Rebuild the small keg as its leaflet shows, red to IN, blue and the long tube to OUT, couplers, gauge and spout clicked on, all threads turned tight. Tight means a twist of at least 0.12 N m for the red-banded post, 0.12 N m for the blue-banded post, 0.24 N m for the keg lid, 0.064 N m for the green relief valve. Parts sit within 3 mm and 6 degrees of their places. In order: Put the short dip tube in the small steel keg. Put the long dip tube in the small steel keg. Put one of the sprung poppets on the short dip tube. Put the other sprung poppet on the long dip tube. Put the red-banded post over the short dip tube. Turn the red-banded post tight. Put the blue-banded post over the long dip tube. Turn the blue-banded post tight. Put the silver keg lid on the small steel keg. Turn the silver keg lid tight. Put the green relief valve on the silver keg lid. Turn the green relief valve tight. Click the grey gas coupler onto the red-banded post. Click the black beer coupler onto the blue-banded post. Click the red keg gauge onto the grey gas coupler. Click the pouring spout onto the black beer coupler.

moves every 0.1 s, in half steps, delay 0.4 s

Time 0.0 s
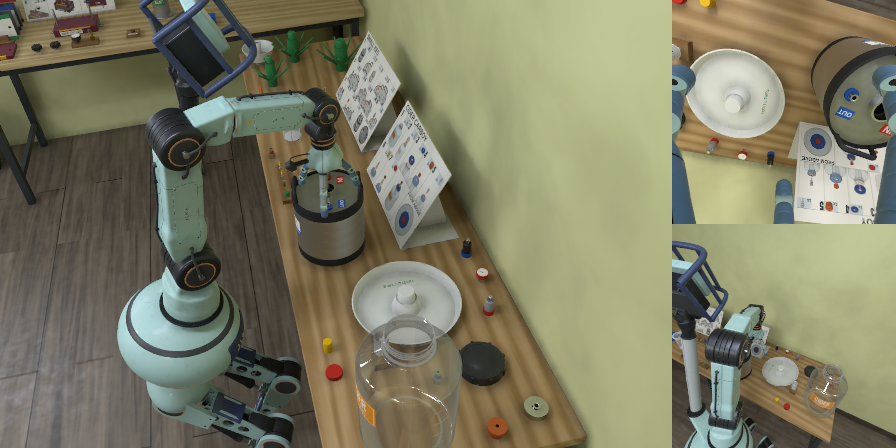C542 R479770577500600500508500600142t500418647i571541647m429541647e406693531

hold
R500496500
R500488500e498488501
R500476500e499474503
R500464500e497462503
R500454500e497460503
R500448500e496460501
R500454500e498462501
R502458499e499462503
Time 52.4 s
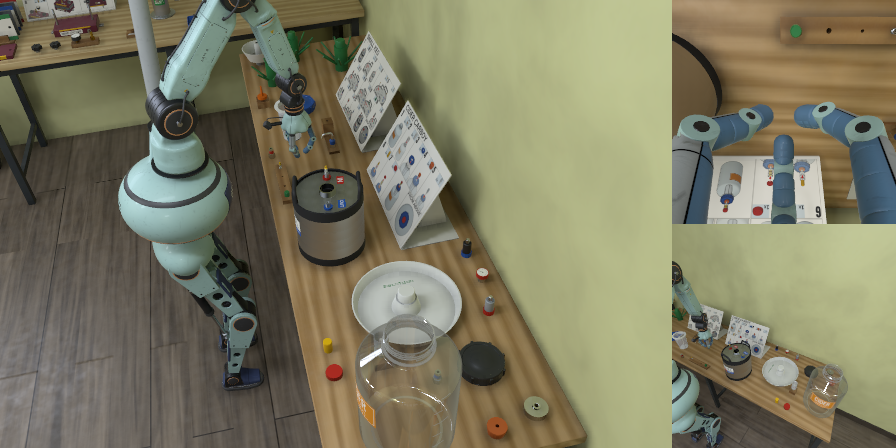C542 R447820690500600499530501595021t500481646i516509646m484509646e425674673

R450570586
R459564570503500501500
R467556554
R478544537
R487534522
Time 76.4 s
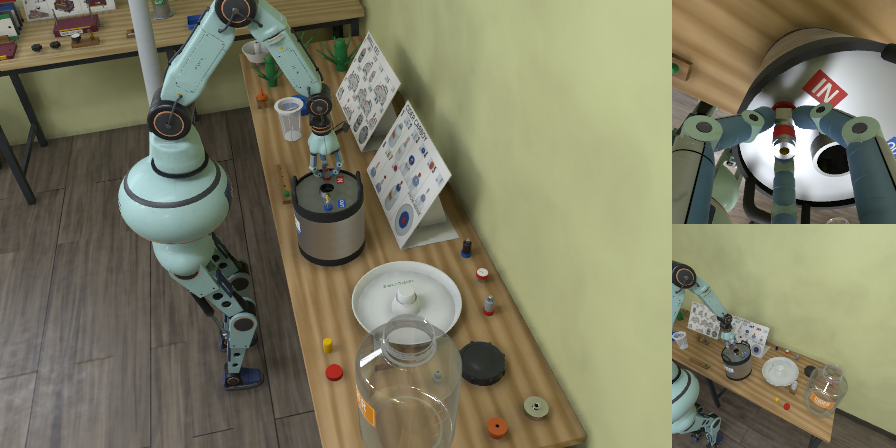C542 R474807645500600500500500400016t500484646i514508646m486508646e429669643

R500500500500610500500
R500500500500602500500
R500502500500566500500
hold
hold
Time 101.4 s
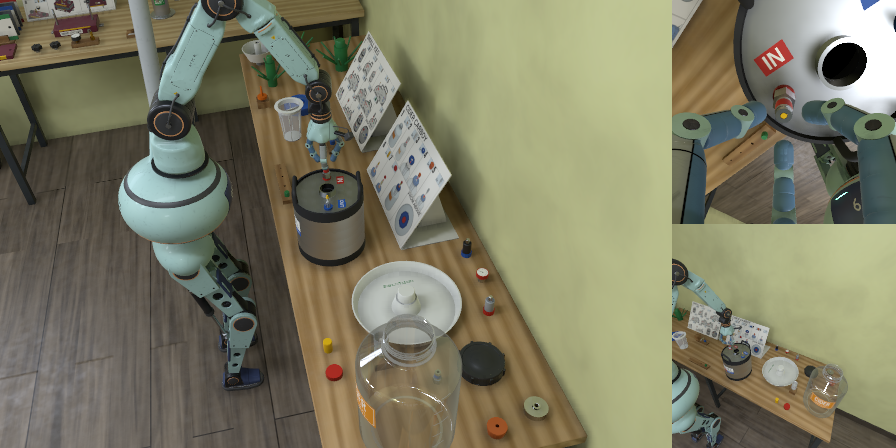C542 R474796645500600500413500451034t500475646i522513646m478512646e421664643

hold
hold
hold
B500498500
B501496500
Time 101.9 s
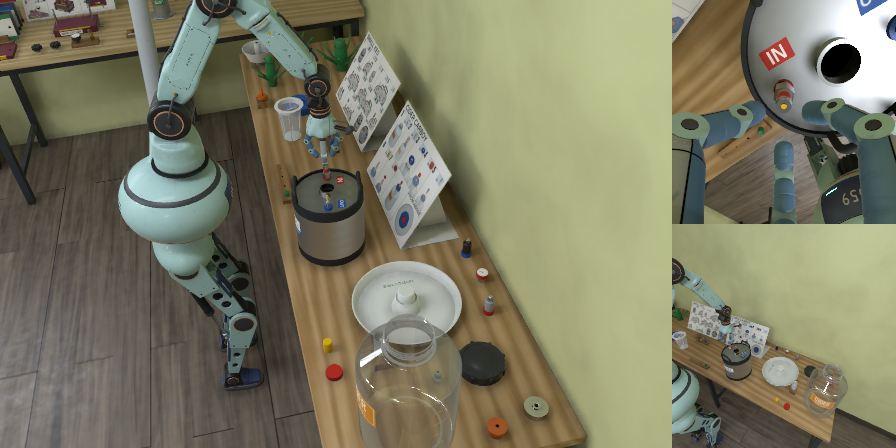C542 R474792645500600500416500446035t500474646i522513646m477513646e418662642

B502493500
R502500499 B503490500
B504488500
B504486500
B504484500
B505482500
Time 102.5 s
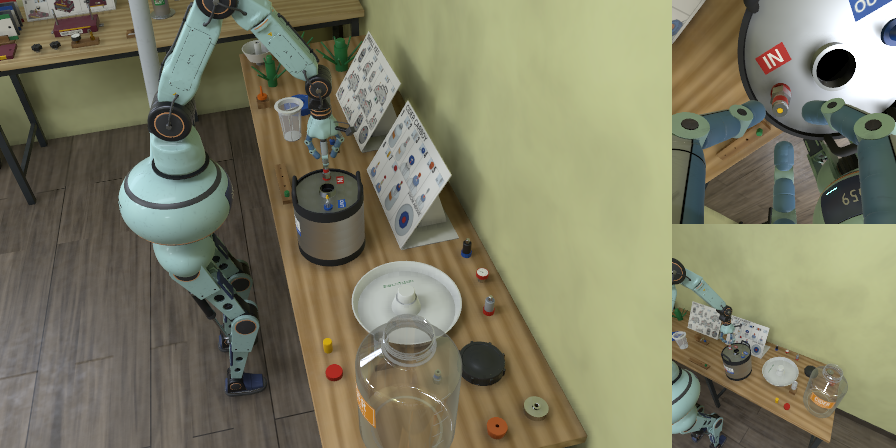C542 R476792642500600500416500446035t500474646i522513646m477513646e420662640

B506480500
B506478500
B507476500
B507474500
B507472500
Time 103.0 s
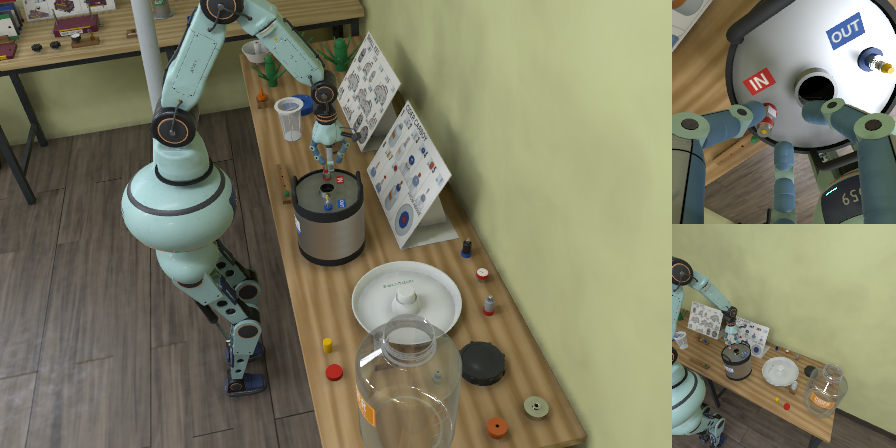C542 R480792634500600500416500446035t500474646i522513646m477513646e424662632

B508470499
B509469499
B509468500
B510467500
B510465500
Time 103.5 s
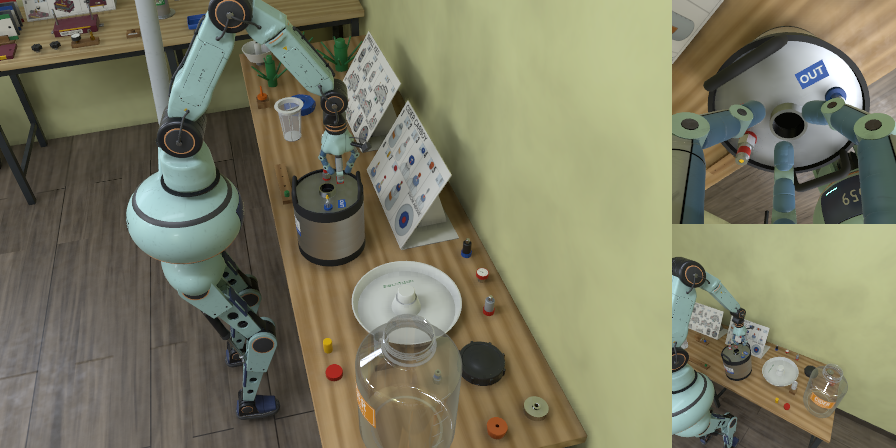C542 R488792619500600500416500446035t500474646i522513646m477513646e431662618

B510464500
B510463500
B511462500
B511461500
B511460499
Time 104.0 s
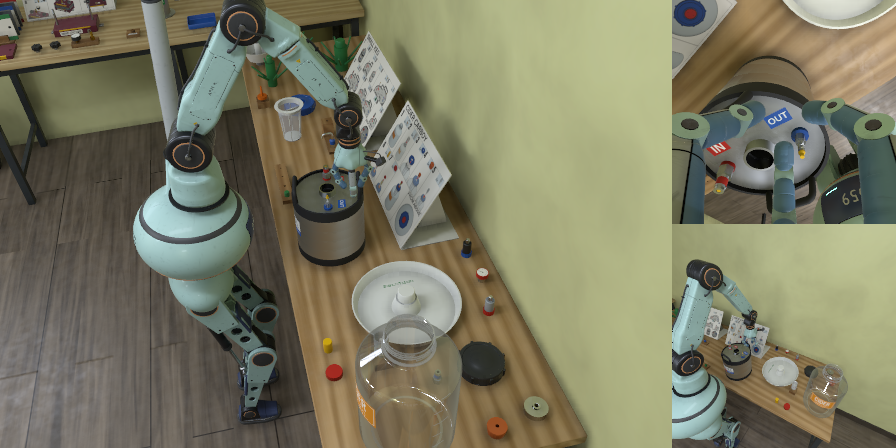C542 R497792602500600500416500446035t500474646i522513646m477513646e440662601

B511461499
B511460500
B511459500
B511460500
B511461500
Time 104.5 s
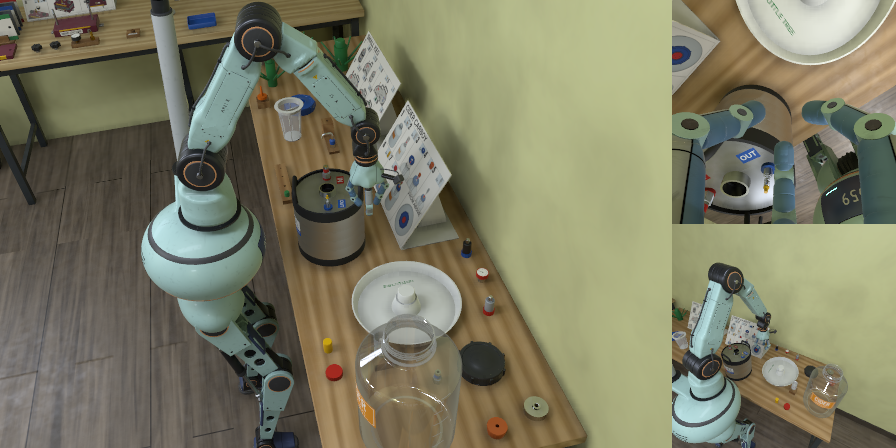C542 R507792584500600500416500446035t500474646i522513646m477513646e451662582

B511460500
B511461500
B511461500
B511462499
B511462499
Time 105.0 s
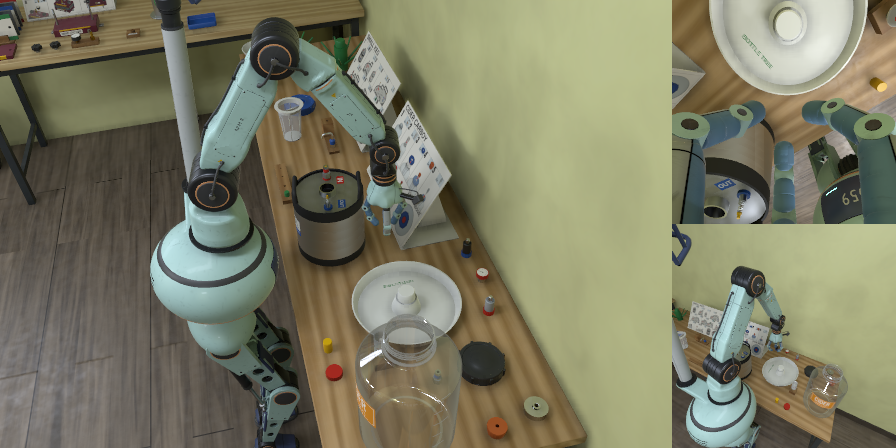C542 R518792562500600500416500446035t500474646i522513646m477513646e461662561

B510463500
B510465500
B510465500
B509467500
B508469500
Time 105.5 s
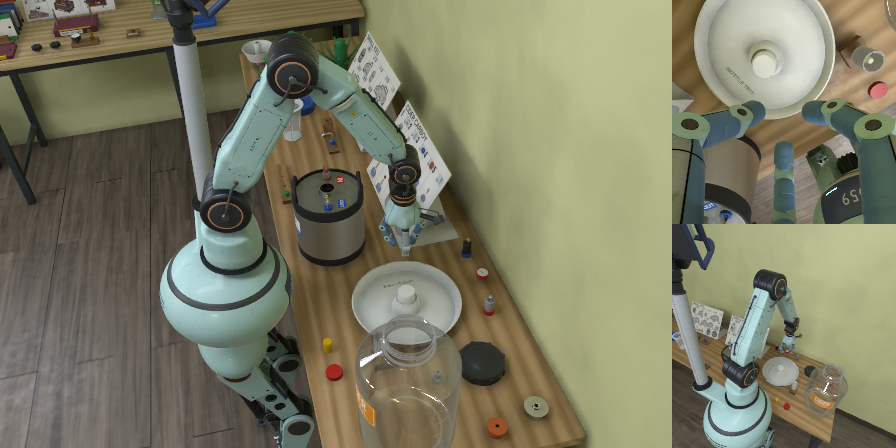C542 R529792542500600500416500447035t500474646i522513646m477513646e471662542

B508470500
B508471500
B508473500
B507475499
B507477499
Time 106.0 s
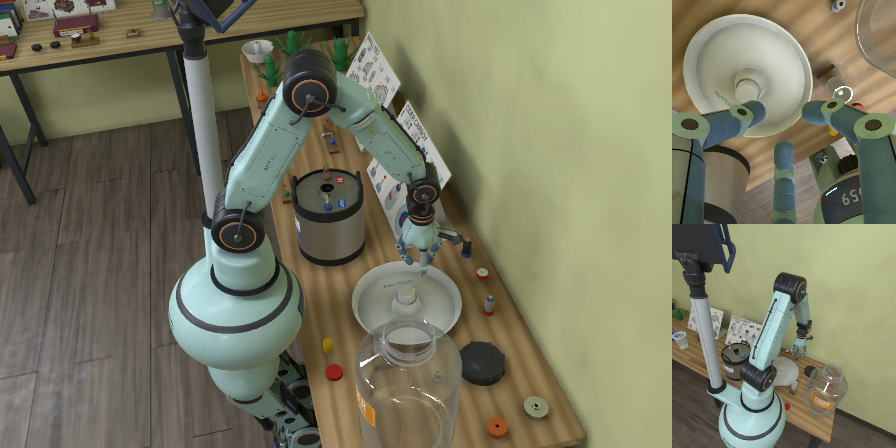C542 R536792528500600500415500447035t500474646i522513646m477513646e480662526

B506479500
B505481500
B504483500
B504485500
B504488500
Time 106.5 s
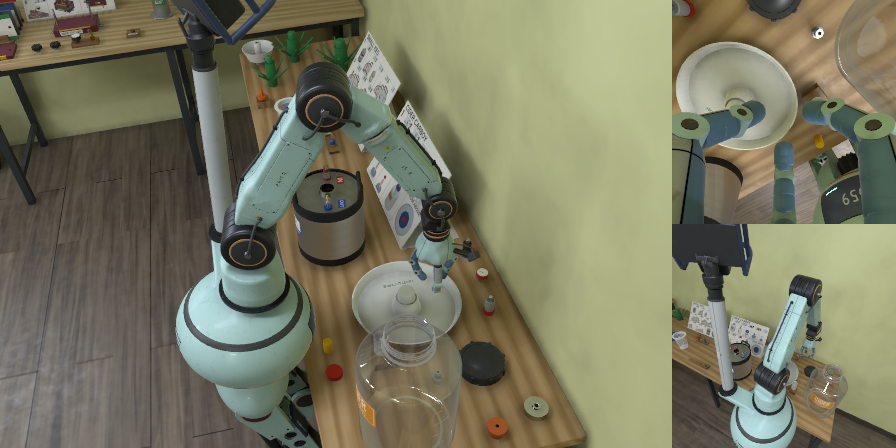C542 R543792515500600500415500447035t500474646i522513646m477513646e486662514

B503490500
B502492500
B501495500
B501497500
hold
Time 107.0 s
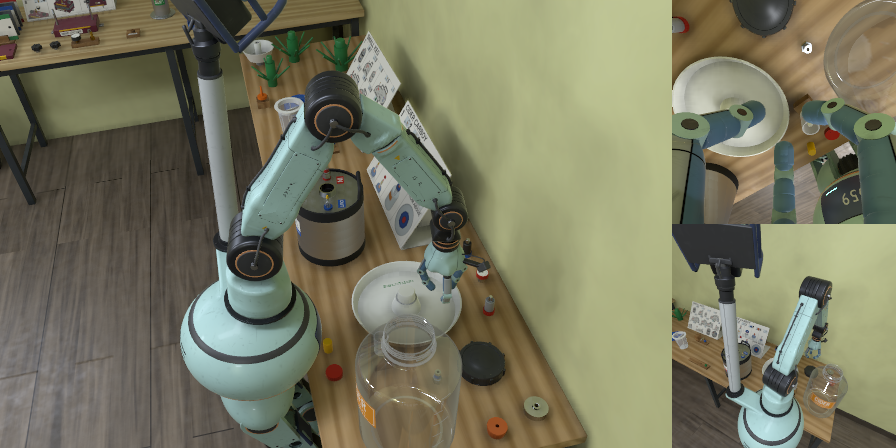C542 R546792508500600500415500447035t500474646i522513646m477513646e490662506

hold
hold
hold
R497510514
R494526528499496503500
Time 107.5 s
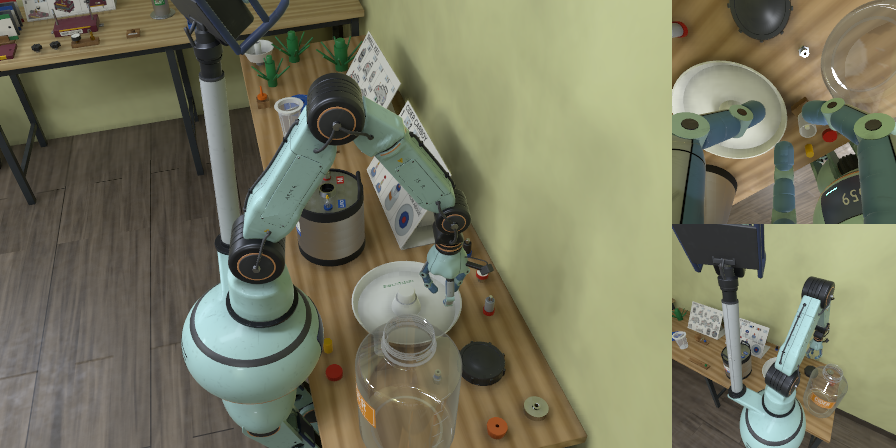C542 R547792507500600500415500447035t500474646i522513646m477513646e491662505

R495556530498494505500
R496584527497492508500
R499606520497488508500
R499620513495486510500
R500624506494486511500
R501620504495486508500
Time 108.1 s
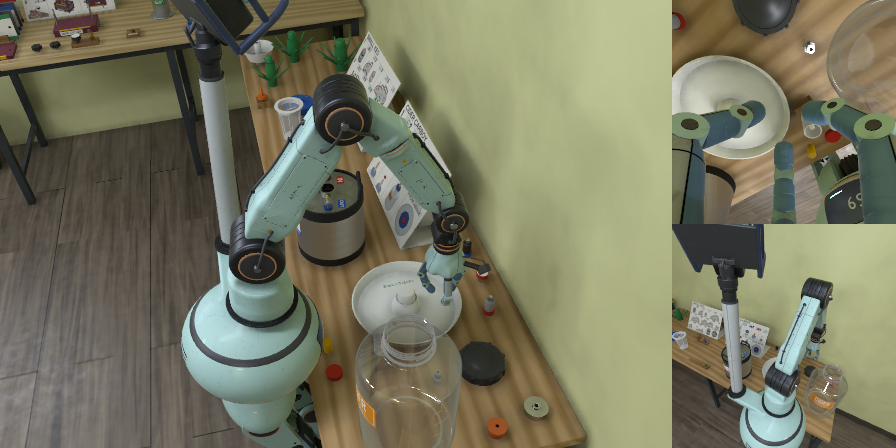C542 R546804513496600498418496443035t500474646i522513646m477513646e500668509

R501604502496488506500
R501586502496490506500
R501560502497492503500
R500542500498494501500
R500524500498498501500
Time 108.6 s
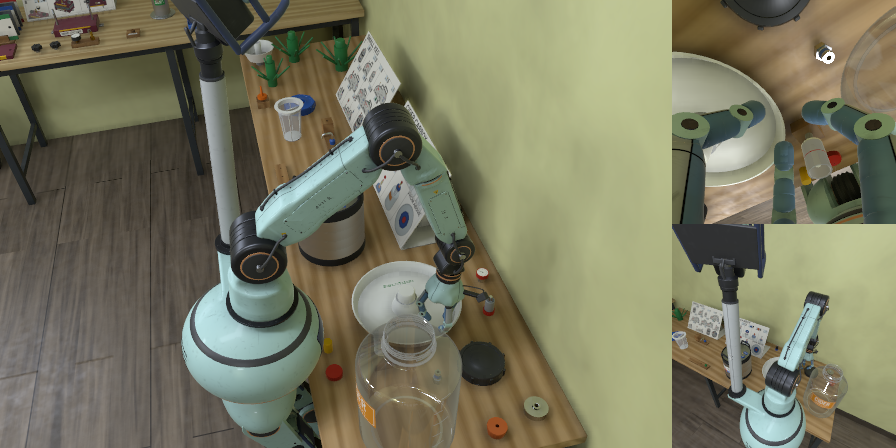C542 R545833515488599493426486434035t500474646i522513646m477513646e522692515

R500512500
R500504500
hold
hold
hold
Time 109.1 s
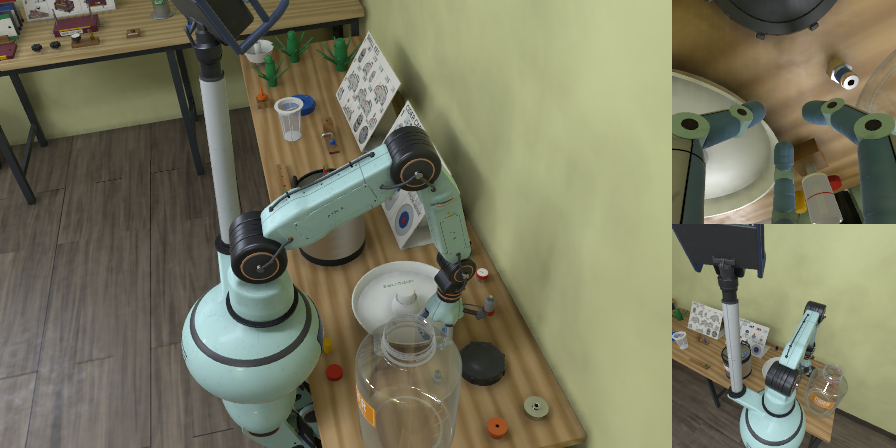C542 R545846515485598490430482431035t500474646i522513646m477513646e527701517

R500500500502490499500
R500500500502478499500
R498500501503458497500
R499500503505438496500
R499500503507420497500
R498500501508408499500
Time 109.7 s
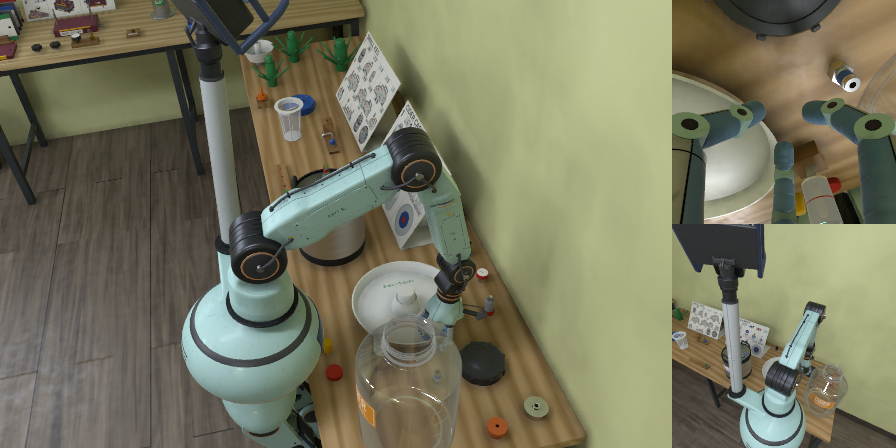C542 R545846515486598490433483427035t500474646i522513646m477513646e527701517

R500500500509402501500
R500500500510402503500
R500500500510402505500
R500500500509402507500
R500500500505402509500
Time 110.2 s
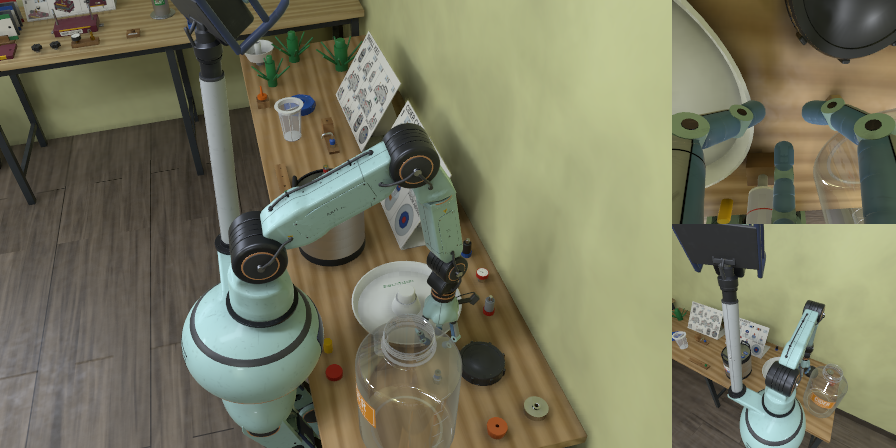C542 R545846515495599490496489401035t500474646i522513646m477513646e526699517

R500500500504400509500
R500500500504400509500
R500500500502400510500
R499500498500400511500
R499502498497408510500
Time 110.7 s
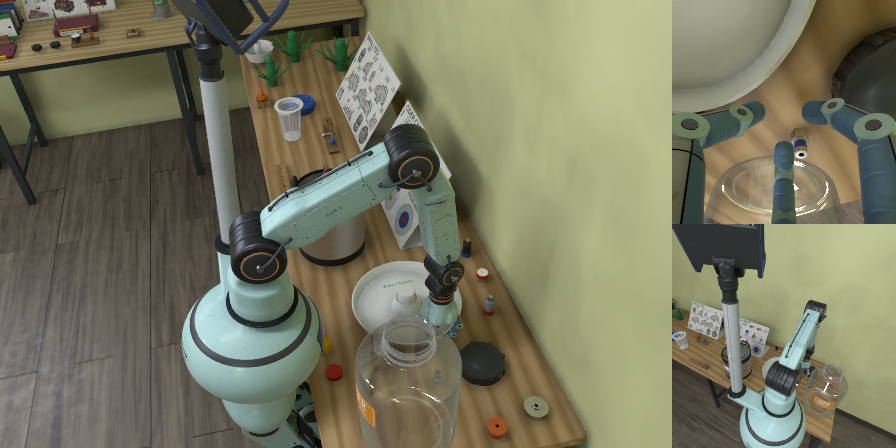C542 R545846515496600494578499437035t500474646i522513646m477513646e526699516

R500502494498442505500
R500502489
R499502487
R499502487
R499502487
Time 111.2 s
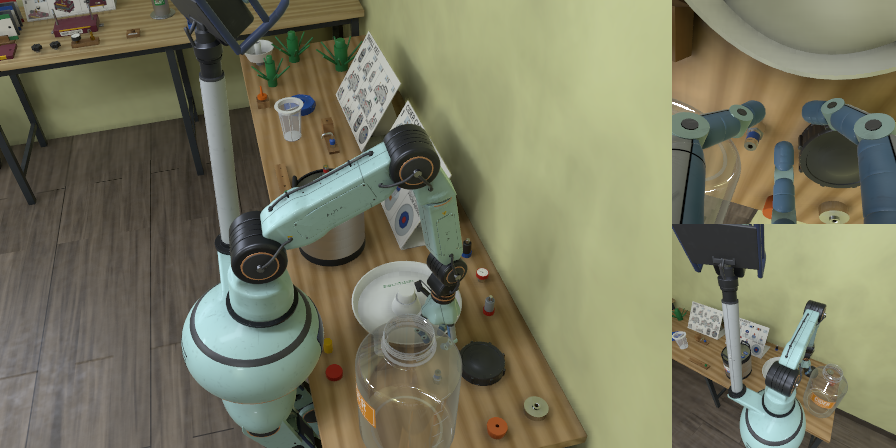C542 R545847515494599491598508519035t500474646i522513646m477513646e526700517

R499502486
R499502486
R499502487
R500502489
R499502487
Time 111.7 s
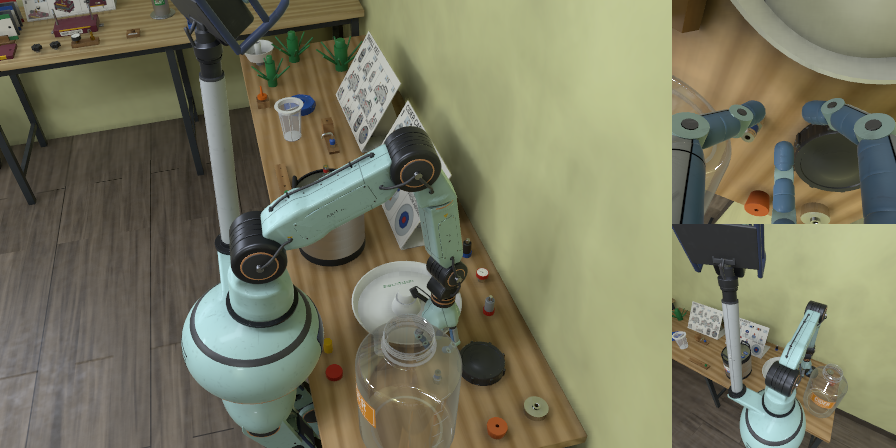C542 R545847512494599490597508523035t500474646i522513646m477513646e527700514

R499502486
R499502486
R499502487
R499502487
R501502487
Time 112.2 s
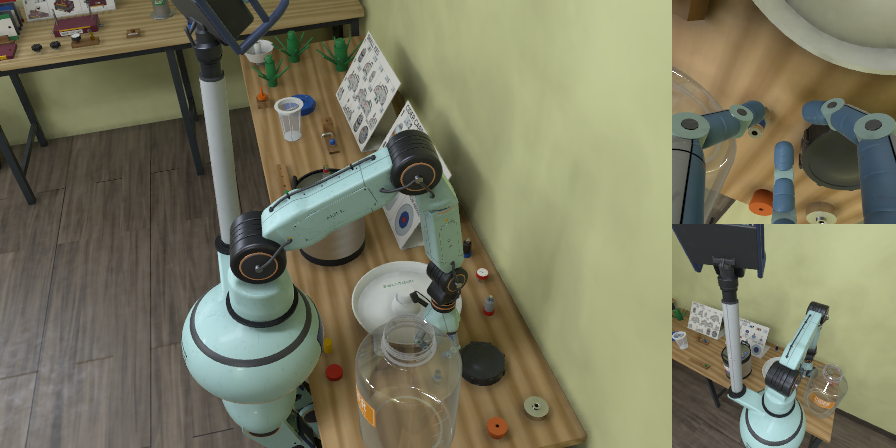C542 R544848507494599490597508523035t500474646i522513646m477513646e527700512

R501502485
R499502486
R499502486
R499502487
R499502487
